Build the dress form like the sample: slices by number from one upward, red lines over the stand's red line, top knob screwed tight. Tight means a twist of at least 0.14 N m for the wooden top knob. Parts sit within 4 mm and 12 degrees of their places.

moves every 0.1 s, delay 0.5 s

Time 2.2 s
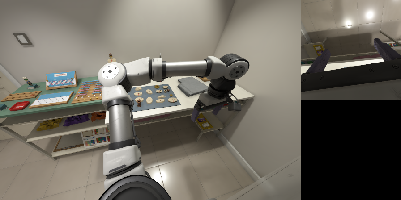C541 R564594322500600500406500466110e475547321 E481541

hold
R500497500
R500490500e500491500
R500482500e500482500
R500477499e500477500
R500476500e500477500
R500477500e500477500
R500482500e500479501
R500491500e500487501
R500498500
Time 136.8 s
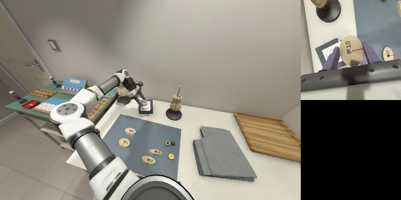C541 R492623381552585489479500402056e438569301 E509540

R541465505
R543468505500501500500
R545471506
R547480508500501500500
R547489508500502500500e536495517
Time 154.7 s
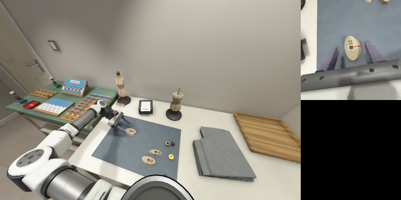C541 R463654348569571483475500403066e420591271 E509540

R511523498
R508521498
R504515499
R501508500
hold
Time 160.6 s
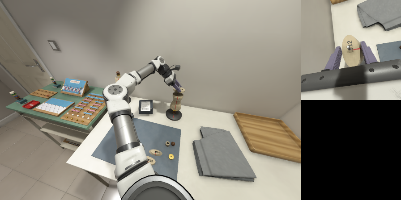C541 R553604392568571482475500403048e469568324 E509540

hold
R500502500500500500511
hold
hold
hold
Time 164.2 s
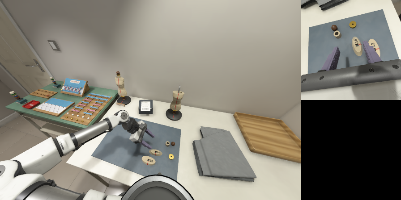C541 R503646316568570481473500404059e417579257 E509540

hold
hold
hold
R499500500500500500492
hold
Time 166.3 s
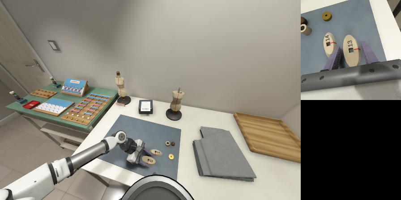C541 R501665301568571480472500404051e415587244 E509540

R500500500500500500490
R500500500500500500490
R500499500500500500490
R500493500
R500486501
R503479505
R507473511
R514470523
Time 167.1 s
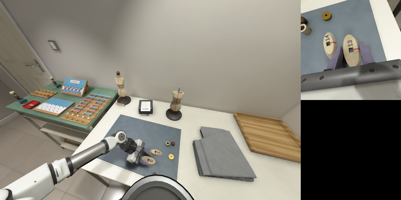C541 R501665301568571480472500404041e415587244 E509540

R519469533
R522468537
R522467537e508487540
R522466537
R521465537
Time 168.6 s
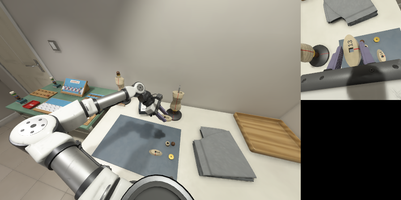C541 R526617344568570480473499404041e427569285 E509540

R522468537e535486529
R523471540e539488529
R524481541e542495530
R524493541500499500500
R521506537
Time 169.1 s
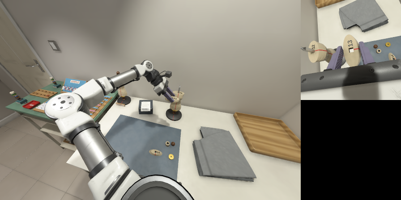C541 R537596363568571481473500404041e440562301 E509540

R517513530
R511511520
R507504512
R503500506
hold
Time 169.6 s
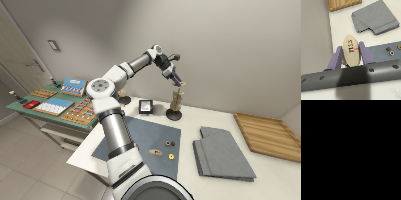C541 R549586384568570481473500404041e462558317 E509540

hold
hold
R500504500
R500509500
R500514500
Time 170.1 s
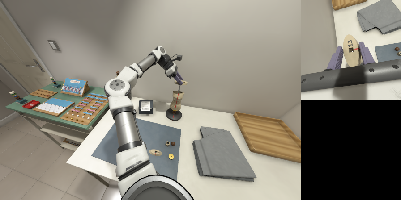C541 R553589392568571481474500404041e473561324 E509540

R500516500
R500517500
R500517500
R500518500
R500520500
R500518500
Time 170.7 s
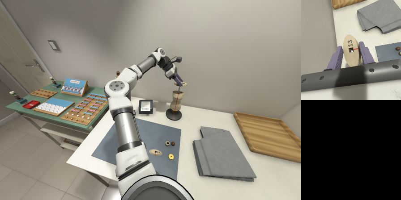C541 R554592392568571481474500404041e472563324 E509540

R500514500e498504500
R500511500e499501500
R500508500
R500504500
hold
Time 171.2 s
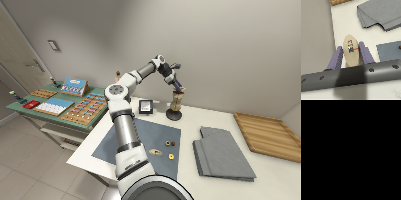C541 R554602392568570481474500403041e470568324 E509540

hold
hold
hold
R500500500500500500511
hold
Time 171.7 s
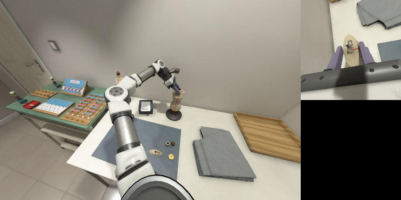C541 R554608392568571481474500403041e470570324 E509540

hold
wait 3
R498498501
R494493502
R489486503
R483478505
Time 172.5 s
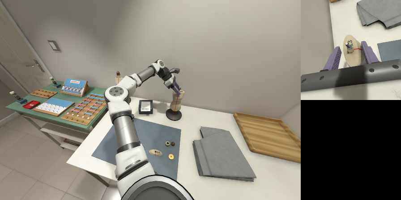C541 R554608392568571481474500403052e470570324 E509540

R478480501
R475489493500499500500
R473502483
R473514472500499500500
R475523465500499500500
R477527462500499500500e459506470
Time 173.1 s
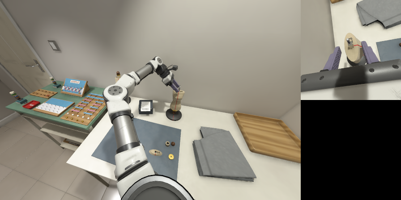C541 R549602393568571481474500403052e469568324 E509540

R479529461499499500500e463506469
R481529460499499500500e467505469
R482529460500499500500
R483529460500499500500
R484529460
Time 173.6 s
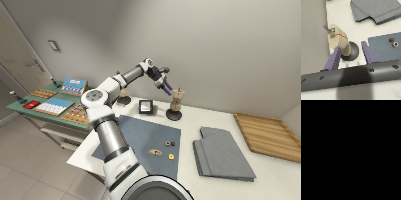C541 R535605382569571483476500403052e452568313 E509540

R484529459499499500500
R484529459
R485529459e481507466
R485529459500500500500e483506465
R484529459500499500500
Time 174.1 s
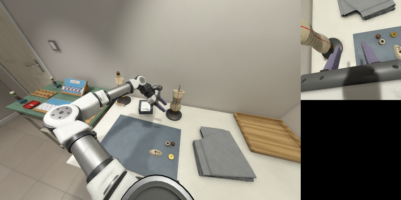C541 R525621361569571485478500402052e434571296 E509540

R484529459
R484528460
R486526463
R487522469500499501500
R490516477
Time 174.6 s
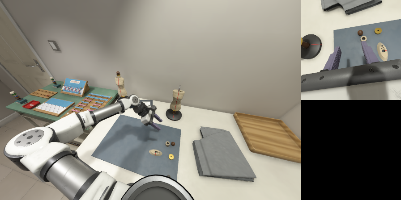C541 R517637338569571486480500402052e422576277 E509540

R493510485
R496505492499500500500
R498502497
hold
hold
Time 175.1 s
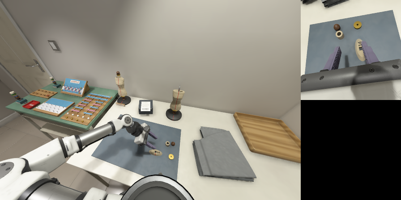C541 R509651318570571487481500402052e416581257 E509540

R503504500500500500497
R506510499
R510519498
R512524498e502509515
R509521499
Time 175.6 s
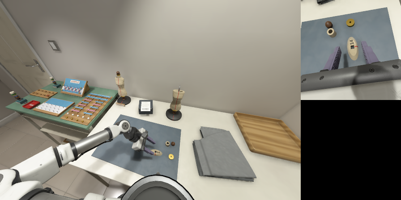C541 R507654313570571487482500402052e416582253 E509540

R504515499
R501507500
R500502500
hold
hold
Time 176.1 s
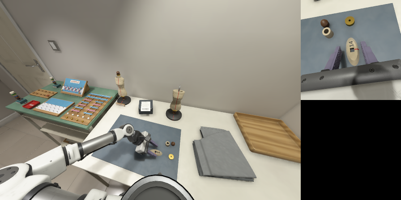C541 R511663313570571487482499402049e416585257 E509540

R500500500500500500460
R500500500500500500460
R500500500500500500460
hold
R500500500500500500460
R500500500500500500466
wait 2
R500497500
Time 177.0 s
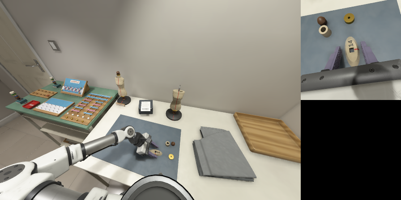C541 R512665313569571487482500402045e417587259 E509540

R500491500
R501483502
R503476506500501500500
R508471515
R514469526
R517468533
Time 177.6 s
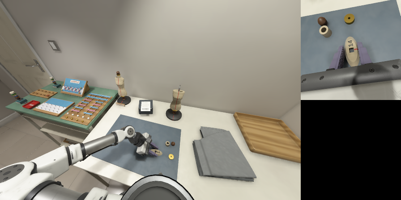C541 R512664313569571487482500402033e417587259 E509540

R519467535500501500500
R519466534
R518465533
R517464533
R518463533500501499500
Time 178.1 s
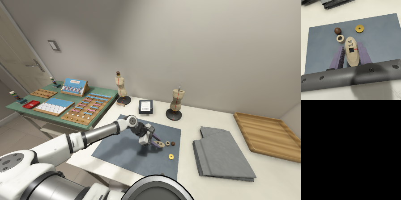C541 R516650321569571486481499402033e418581264 E509540

R518463532e518486529
R517462531e519484527
R516462531501500500500e520483525
R516462531501501500500
R517462531
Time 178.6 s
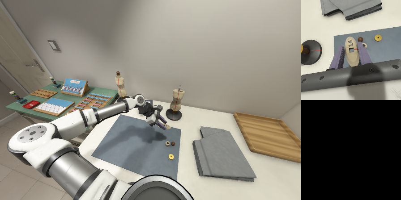C541 R526631340569571485480499402033e425574281 E509540

R517462531
R517462531500500500500
R517463532500501500500
R518464533
R519467534e536487524
